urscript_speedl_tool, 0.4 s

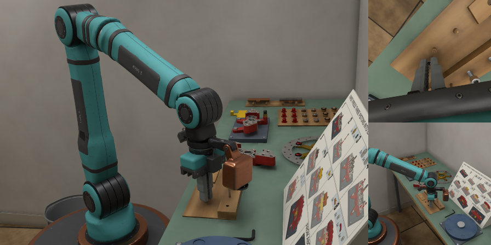R 11 480 840, 0 100 0, 70 0 71, 6. Camera 505, -3 32 95, 100 9 0

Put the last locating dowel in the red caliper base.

speedl(in_tool([-0.001, 0.000, -0.021, 0.00, 0.00, 0.00]), a=5)
rq_move(255)
